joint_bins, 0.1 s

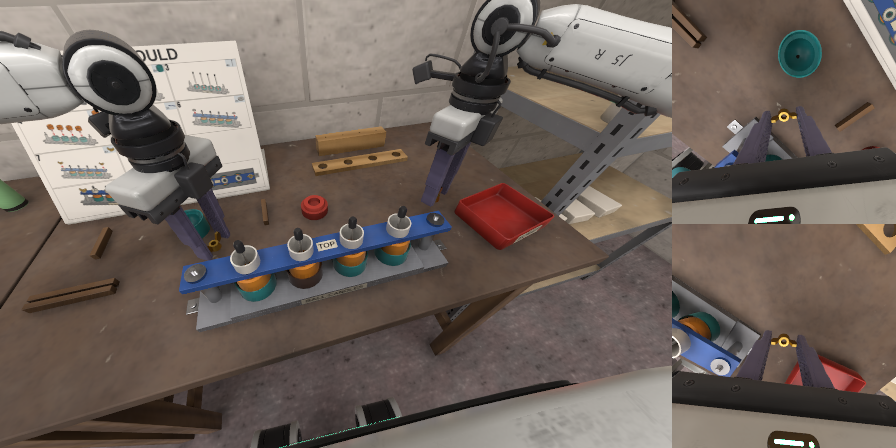R joints 103 53 -90 99 -80 99 -166, 463 -278 865, -1 0 -100, 54 -84 -1, 40. L joints 111 36 -104 103 106 -86 126, 441 149 840, -1 1 -100, 88 -47 -1, 40. Torso joints 203. Base. Camera 148 -15 1170, 66 -13 -74, -19 -98 0

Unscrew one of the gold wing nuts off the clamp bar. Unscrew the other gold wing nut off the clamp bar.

125 128 126 127 126 125 128 61 127 129 127 129 127 131 129 61 127 128 128 128
